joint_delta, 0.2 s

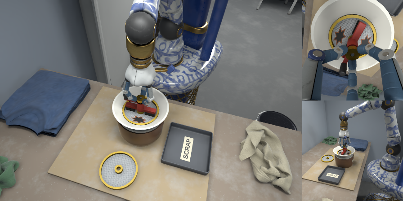R joints 7 13 31 105 -7 64 10, 446 136 1002, 0 0 -100, 96 27 0, 23, tips 0 -19 146, 17 9 146, -17 9 146. Torso joints 482. Base. Camera 789 416 1507, -53 -37 -76, -60 80 4

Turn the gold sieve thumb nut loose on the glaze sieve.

R533505537498490502212485t500514494i482491490m520490489 B500500500
